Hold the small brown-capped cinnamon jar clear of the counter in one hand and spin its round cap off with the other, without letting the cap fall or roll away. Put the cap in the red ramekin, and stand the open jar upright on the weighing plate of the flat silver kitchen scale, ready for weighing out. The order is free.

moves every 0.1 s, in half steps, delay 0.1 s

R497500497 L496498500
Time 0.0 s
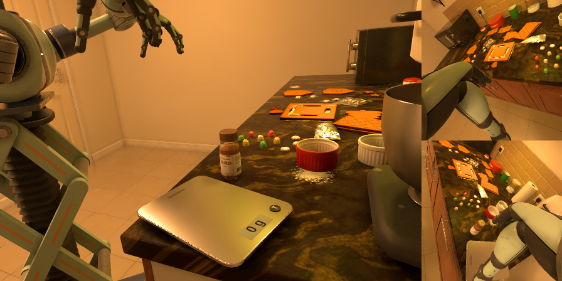C520 R461499373499600501594501535096t515488623i521606624m504606625r487607622e375476312 L462507476500600501407501464096t515512623i521394624m504394625r487393622e411470544

R497498497
Ri501500500r500489501
Ri502500500m501500500r500458494
Ri502500500m502500500r502437467
Rm502500500r503450448
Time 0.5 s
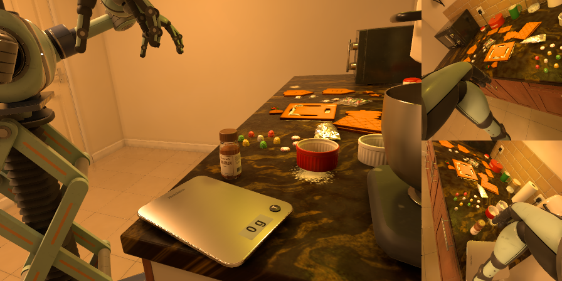C520 R461499373499600501594501535096t515488623i522605624m504606625r487589622e375475312 L462507476500600501407500464096t515512623i521394624m504394625r487393622e411470544

Rr502479458
Rr501496480
Rr500499493
Ri500498501r500500495
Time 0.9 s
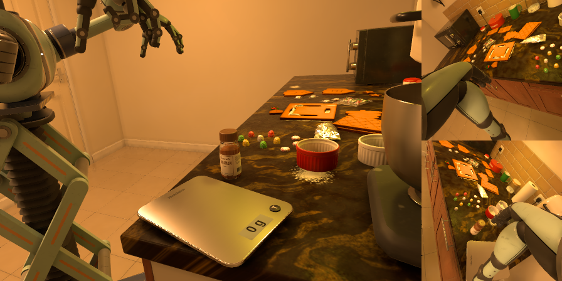C520 R461499373499600501594501535096t515488623i523606624m506606625r490540572e375475312 L462507476500600501407500464096t515512623i521394624m504394625r487393622e411470544

R503504501500506500500t500504501i500493501m500496500r500501496
R513514505500516500500t500507501i500490501m500493500
R528524509499528498500t500509501i501489500m500490500 L497500499
R541534512499540498500t500510501i501490500m500490500
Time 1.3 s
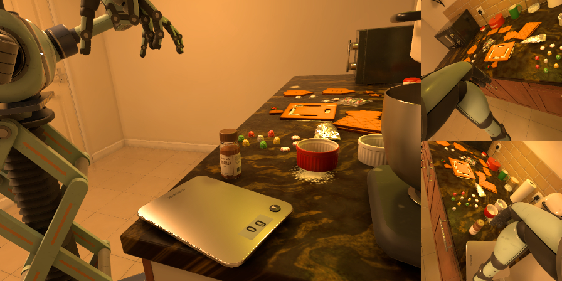C520 R463501373499600501595501530094t515492624i523598626m506603625r490540566e377474312 L462507476500600501407500464096t515512623i521394624m504394625r487393622e411470544

R549540515500548500500t500510500i500496500m500489500
R549542517500550500500t500510500i500495500m500490500
R543538513499544498500t500504500i500496500m500495500e625516510
R533530509501536497500t500504500m500497500e616536509
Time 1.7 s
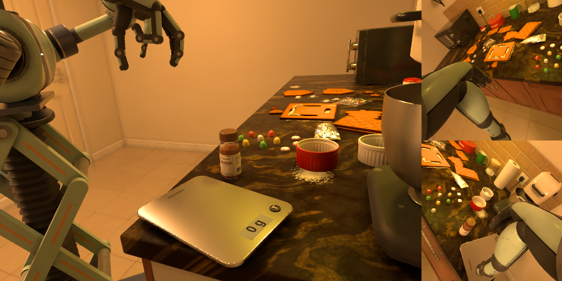C520 R473509377499600500600501498070t515504625i524589626m506589625r490540566e391469314 L462507476500600501407500464096t515512623i521394624m504394625r487393622e411470544

R526524504501532497500t500504500m500498500e596524514
R523524503501530497500t500499500m500499500e577492525
R525524506500528500500t500501500m500499500e570466534
R528524509500528500500e568452544 L497498499
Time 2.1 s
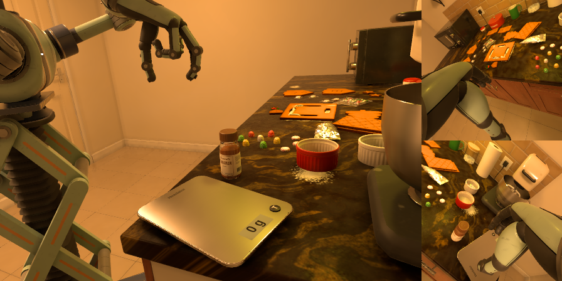C520 R481515380500600500596501472063t515508625i524586626m506586625r490540566e406471316 L462507476500600501407500464096t515512623i521394624m504394625r487393622e411470544

R532526512500530500500t500501500
R537534514502534499500
R543540518502538499500
R548548520500540500500
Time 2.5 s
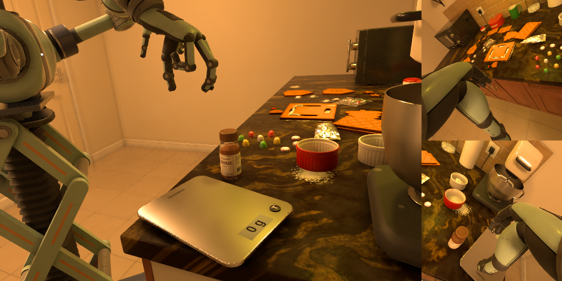C520 R489521383500600500587501451063t515508625i524586626m506586625r490540566e417462325 L462507476500600501407500464096t515512623i521394624m504394625r487393622e411470544

R553554520500538500500
R548552518500530500500
R534540511500520500500
R518524505501512497500
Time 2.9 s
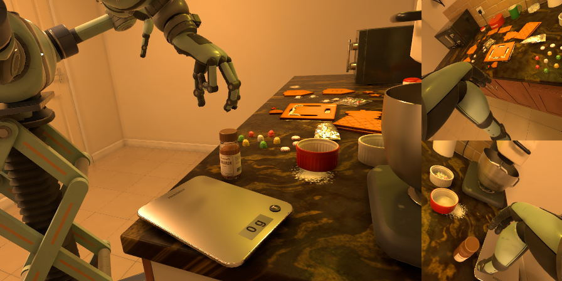C520 R500532388499600500571500429063t515508625i524586626m506586625r490540566e433453342 L462507476500600501407500464096t515512623i521394624m504394625r487393622e411470544

hold
hold
hold
hold
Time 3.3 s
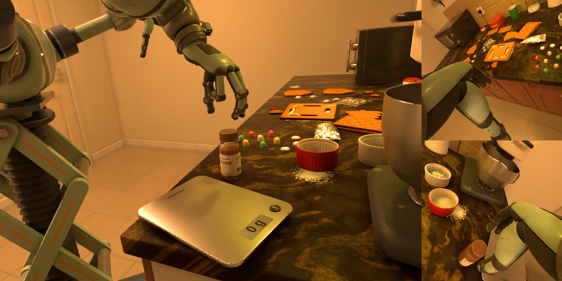C520 R503535389501600500567500426063t515508625i524586626m506586625r490540566e436452345 L462507476500600501407500464096t515512623i521394624m504394625r487393622e411470544

hold
hold
R495496494
hold
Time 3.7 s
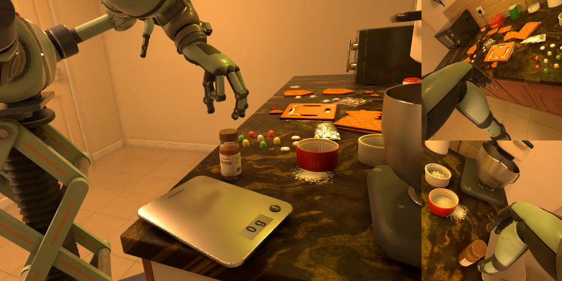C520 R503535389500600500567500426063t515508625i524586626m506586625r490540566e436453345 L462507476500600501407500464096t515512623i521394624m504394625r487393622e411470544

hold
hold
hold
R499510498t500502500i500497500m500497500 L499502494494500496500t500497501i500503501m500503500r500503500
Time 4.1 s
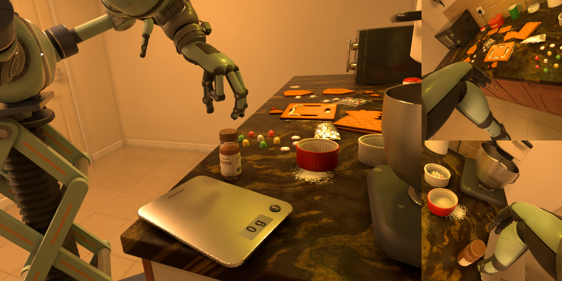C520 R503535388501600500567500426063t515508625i524586626m506586625r490540566e436453345 L462507476500600501407500464096t515512623i521394624m504394625r487393622e411470544

R502522499t500504500i500496500m500495500 L502506486488498492500t500494501i500506501m500507500r500507500
R504536500499500503500t500504500i500495500m500495500 L508512479482498488500t500491501i500509501m500510500r500509500
R504544500t500504500i500495500m500495500 L510516474476496486500m500510500r500510500
R502538499t500504500i500495500m500495500 L511518471471496484500t500495500i500504500m500505500r500505500
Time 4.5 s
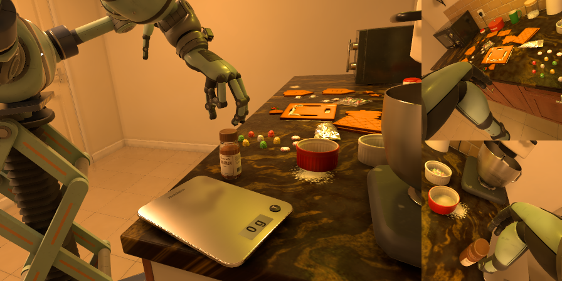C520 R504540388500600500567500426056t515511625i524582626m506581625r490540566e438454346 L463509473505600493407502464090t515506624i521401626m504401625r488400622e411473545

R499524498t500504500i500495500m500495500 L512518473473496484500t500499500i500501500m500501500r500504500
R495510498t500504500i500495500m500495500 L511518471473496484500t500491501i500505501m500502500
Rt500504500i500495500m500495500 L510518469473498484500t500498500i500501500r500501500
R497498497t500504500i500494500m500495500 L510518469473498484500t500498500m500501500
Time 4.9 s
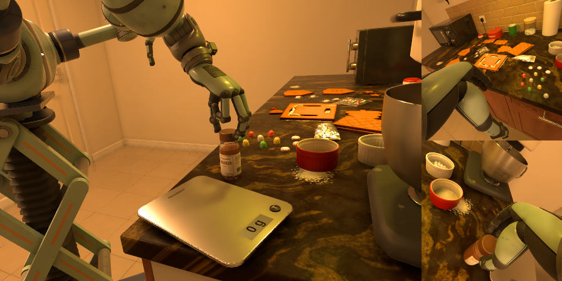C520 R505546389499600500567500426045t515516625i524576626m506575625r490540566e441456348 L467513467517595474408506460079t515500625i521406626m504406625r488406622e412481547

Rt500504500i500494500m500495500 L512520473473496484500t500491500i500505500m500503500
Rt500505500i500494500m500495500 L514520472473496484500t500501500i500501500m500499500e501554508
Rt500505500i500494500m500495500 L513520470473496484500m500499500e501550506
Rt500507499i499496499m500497499 L511520471474496485500m500499500e502556504
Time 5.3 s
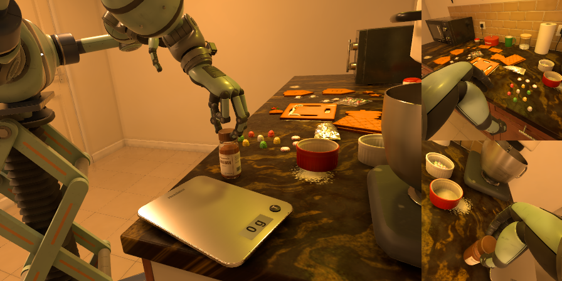C520 R505546389499600500567500426035t515519625i524569626m506570626r490540566e441456348 L471517460529585456410508457069t515493625i521410626m504408625r488407622e413491549

R495496498t501524494i498489497m500490496r500500498 L511520471473496484500e500564500
R497484497500502500500t504538486i498483494m500483492r500500497 L513522470473496484500
R497468497500506500500t505542483i498480493m500481491r500500497 L513522470471498484500
R497450499500510500500t505542483i497477492m499479491r500500497 L513522470471498484500
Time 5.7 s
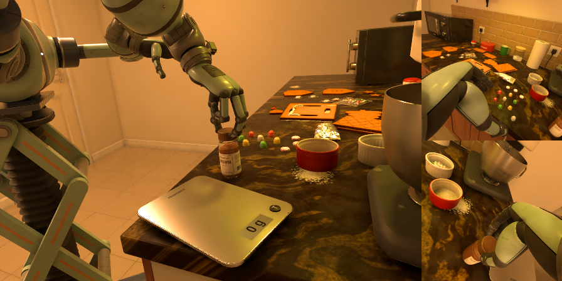C520 R505545389499600500567500425031t515522624i524568626m506568625r490540564e441455348 L475521453540570441413510452076t515499625i521408626m504407625r488407622e414503548

R495438504499516498500r500500497 L512522468473496484500
R490436522499528498500r500500497e522482549 L514524467473496484500e496568482
R488444542500540500500m500479491r500500497e540496565 L517528464473496484500e493570479
R485470564500548500500e559512579 L519530465473496484500e492574473
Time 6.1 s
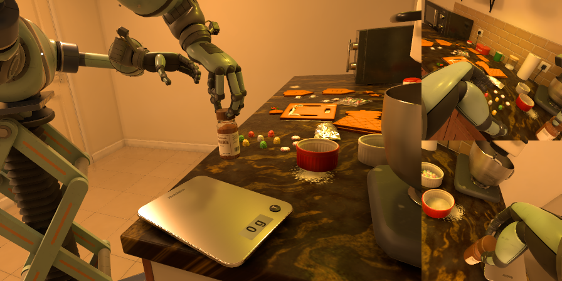C520 R504533391500600500556500417030t515522624i525567626m505568625r490540561e439451351 L478525446548552430415510449076t515499625i521408626m504407625r488407622e414517545

R483490574500552500500t505542482r500501497e565514596 L522532462473496484500e489576466
R481498579501554502500e561508611 L526538455473496484500e489576457
R480498577501550502500e553510608 L528540455476496486500e483584446
R480498564500542500500r500501499e548528582 L521536460483498490500e477580449
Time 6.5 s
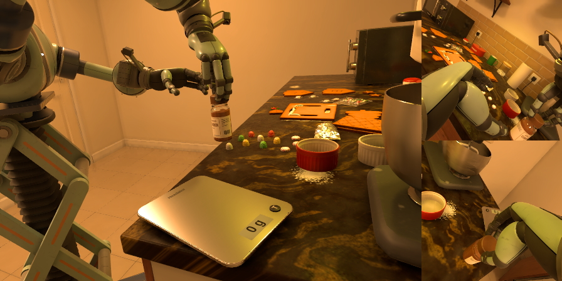C520 R501530406500600500522500402030t515522624i525567626m506568625r490541557e449451366 L484532437555531423417509445076t515499625i521408626m504407625r488407622e412533537

R486496541500530500500e543542551 L514526472489498494500
R491498519500516500500e532536532 L506514484496498495500
hold
L497498499
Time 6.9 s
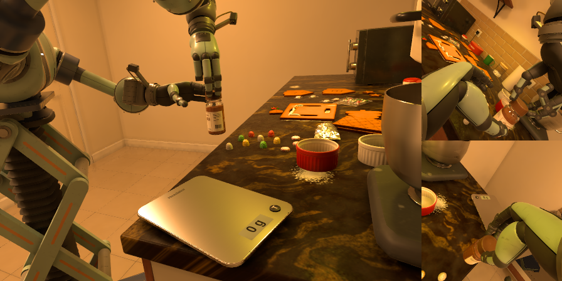C520 R498530416499600499499499400030t515522624i525567626m506568625r490542556e455455375 L488538431558521421418509443076t515499625i521408626m504407625r488407622e409545528

hold
hold
hold
R497498499 L497498497
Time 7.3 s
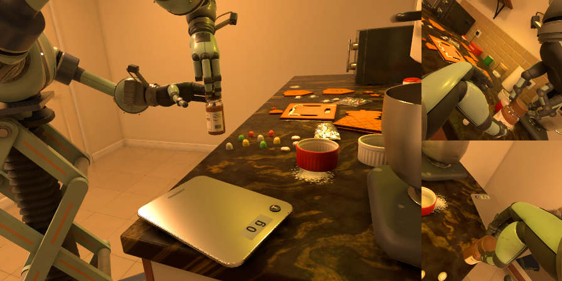C520 R498530416500600499499499400030t515522624i525567626m506568625r490542556e455456375 L488538431558521421419509443076t515499625i521408626m504407625r488407622e409545528

R498498501 L497496497
hold
hold
hold
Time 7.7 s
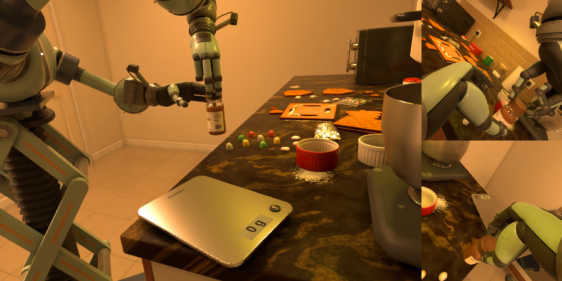C520 R499530416499600499499499400030t515522624i525567626m506568625r490542556e455456375 L488537431558521421419509443076t515499625i521408626m504407625r488407622e409545528

L502502490m500502500r500502500
L510508478498500501500t500497500i500503500m500505500r500505500
L518514466m500505500r500505500
L523516459t500497500i500503500m500505500r500505500
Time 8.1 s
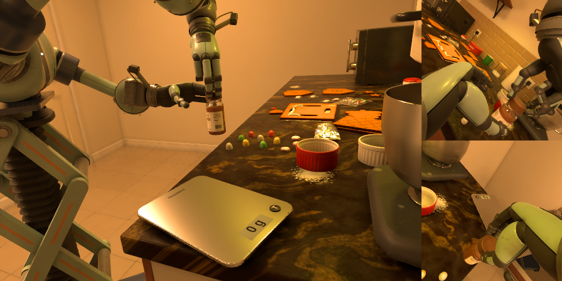C520 R499530416500600499499499400030t515522624i525567626m506568625r490542556e455456375 L489538429558521421418509443075t515498625i521408626m504409625r488409622e410545526

L525514458t500497500i500503500m500505500r500505500e516496458
Rt506542482i496477491r500501499 L526512460t500497500i500503500m500505500r500505500e515492460
L521508469t500497500i500503500m500505500r500505500e513492466
R496496500 L512504477t500497500i500503500m500505500r500505500
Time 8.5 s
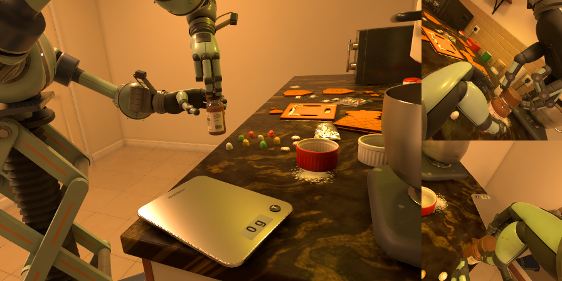C520 R499530416499600499499499400030t515522624i525567626m506568625r490542556e455456375 L495542420558521421418508443065t515495625i521412626m504416625r488415622e412546516

L503502488t500497500i500503500m500505500r500505500
Lt500496500i500504500m500505500r500505500
Li500504500m500505500r500505500
Lt500496500i500504500m500505500r500505500
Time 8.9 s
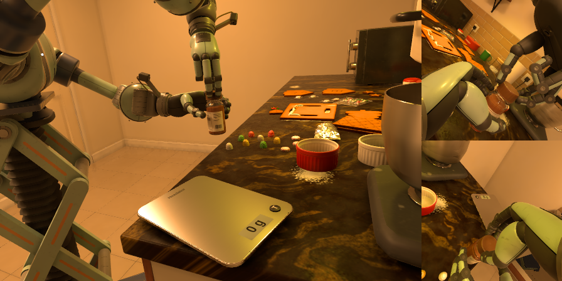C520 R499530416500600500499500400030t516522624i525567625m506568625r490543555e455456375 L497542417558521421418508443057t515491625i521416626m504422625r488421622e413545513

L497498499t500496500i500504500m500505500r500505500
Lt500496500i500505500m500505500r500505500
Lt500495500i500505500m500505500r500505500
Lt500495500i500506500m500505500r500505500
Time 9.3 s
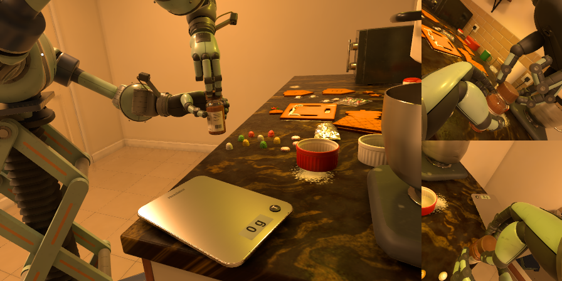C520 R499530416499600499499499400030t516522624i525567625m506568625r490543555e455456375 L497542417558521421418508443046t515486625i521422626m504428625r488428622e413545513

Lt500495500i500506500m500499500r500505500
Lt500500499i500506500r500505500
Li500506499r500505500
R497498499502496499500 Lt500490499m500504499r500501500
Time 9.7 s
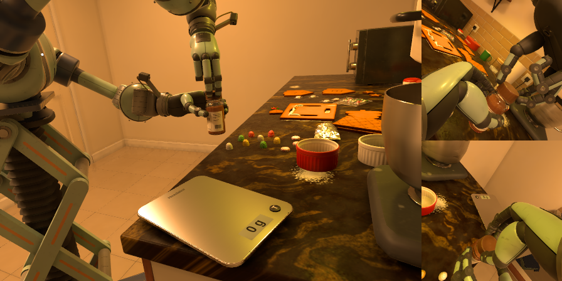C520 R499530416499600499499499400030t516522625i525567625m506568625r490543555e455456375 L497542417558521421418508443041t515484625i521428626m504428626r488433622e413545513

R497498499502478499500 Lt502472494i500512496m500509497r500503499
R497496499500452500500 Lt503458487i499520494m500512496r500503499
R497496497500422500500 Lt504457484i499523492m500513496r500506498
R497496499502400499500m500481492e488510448 Lt503457484i500524492m501513496
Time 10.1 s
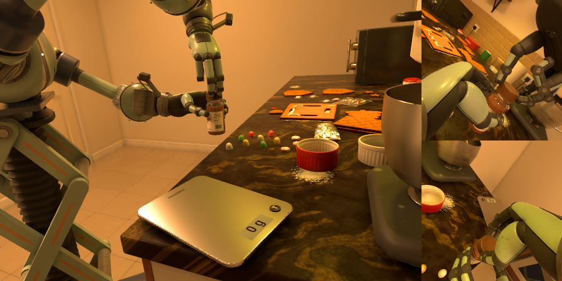C520 R499530416499600500516500401030t519522625i525567626m506567625r490543555e453455373 L498543417558521421419508443036t516481624i521430625m504430625r487435622e413545513

R497496499502390499500 Li500525492m501514496
R497496499502386499500t492542482i496476491m500485494 Lt501457483m501513496r501504499
R496496502502384499500t487542483i496475491 Lt500457483
R495496504502386499500
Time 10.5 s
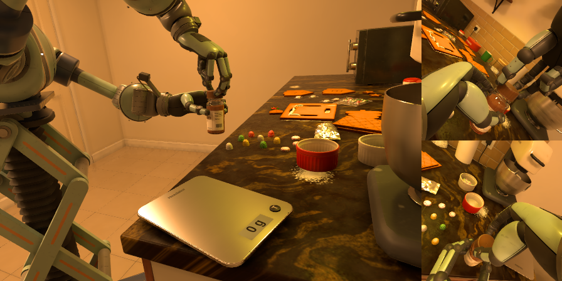C520 R499530416499600499580500440028t530523624i524568626m505563624r490543555e447457356 L498542418559521422419508442035t518481625i520430625m504432625r487437621e413545513

R496496502502396499500t491541482i497475491m500483492e468542429
R497496499500402500500t496541483m500480491e467520451
R497496497499412498500e474506472
R497496497501426497500t505540483i497477491m500477490e487506486
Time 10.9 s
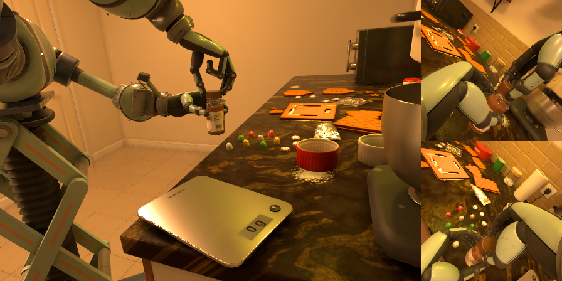C520 R499530417499600500599501515030t512523624i524567626m505569626r490543555e438464337 L497542417558521421419509443035t516481625i520430625m504431625r488435621e413545513

R497494499502434499500
R499496498500436500500
R498496496500436500500
R498496496500436500500t508540483
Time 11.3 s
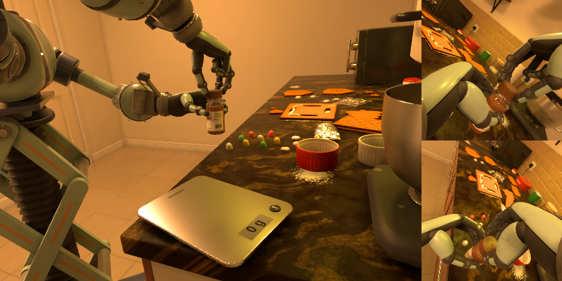C520 R499530417500600499578500563030t510523624i525566625m505569626r490543555e433469331 L497542417558521421419509443035t516481625i520430625m504431625r488435621e413545513

R497494499502438499500 Lt501457483i500524492
R497494499503456501500
R496494500501480502500t508541483
hold
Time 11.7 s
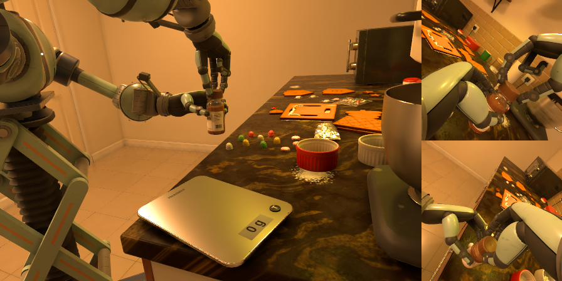C520 R499530417500600500546500589030t512523624i525566625m505568626r490543555e435474330 L498542417558521421419509443035t516481625i521430625m504431625r488435621e413545513

hold
Rt506538486i496480492m500480491
Rt502518496i498491498m501491497
Rt499500500i500501500m501500500
R497496499500504500500t500499500m500501500
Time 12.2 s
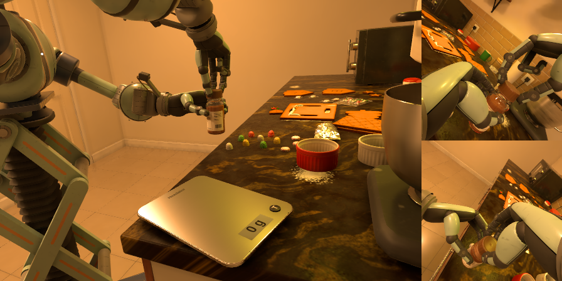C520 R499529417500600500543500590031t513522624i525566625m505568626r490543555e435474331 L498542417558521421419508443035t516481625i521430625m504431625r488435621e413545513

R497496497500524500500
R495496498500546500500i500500499m499501500 Lt500457483
R495496498500558500500t500500499i500501500m500502500
R495498498500562500500t501497499i499505500m500505500r500499502
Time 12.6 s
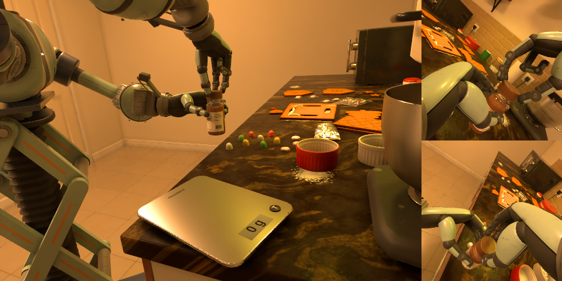C520 R499529417500600500559500581035t513519625i526568626m505570626r490543555e434471331 L498543417558521421418508443035t516481625i521430625m504431625r488435621e413545513

R495498498500564500500t502495499i499509500m501507499r500499505
R495500498500566500500t503493500i499510500m501509499r500497506e521458543
R495500498500572500500t502493501i499509500m501509500r500498507e537482543
R497500497500578500500t501496501m501506500r500499505e549498546
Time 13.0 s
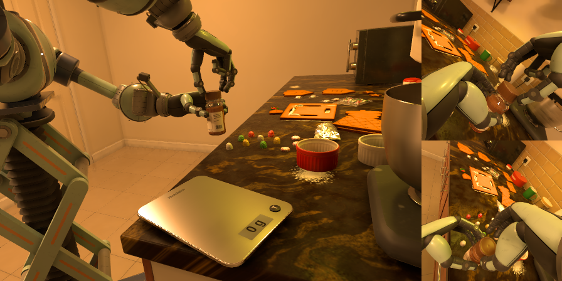C520 R499529417500600500589500546048t514514624i525577625m506577625r490541560e433463334 L497543417558521421418508443035t514481625i521431625m504431625r488434621e413545513

R498498496502586499500t500499501m500502500r500500504e558492562
R497500497503598501500t500501500
R496498500500604500500e559450612
R496498500500610500500
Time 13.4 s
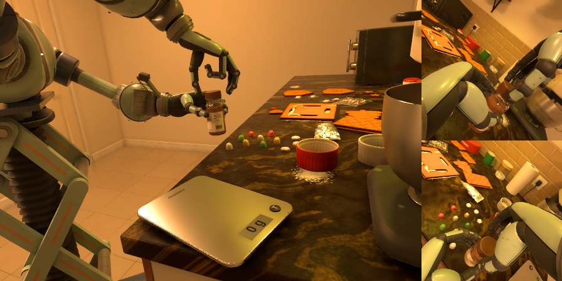C520 R499529416499600500599501484057t515510625i524582626m506583626r490540566e441460344 L497542417558521421418508443035t514481625i521431625m504431625r488434621e413545513

R496498500500612500500
R497498497500612500500
R497500497500612500500e549504605
R495500498500612500500e550526587 Lt504457483i499523492
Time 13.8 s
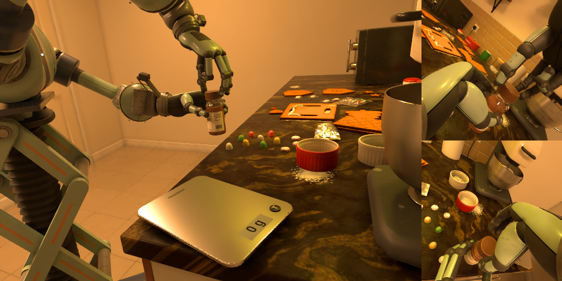C520 R499529416500600500556500417057t515511624i524582626m506582626r490540566e449452365 L497542417558521421418508443035t514481625i521431625m504431625r488434621e413545513

R496498500500588500500e543536562
R497500497500544500500
R497498497
hold
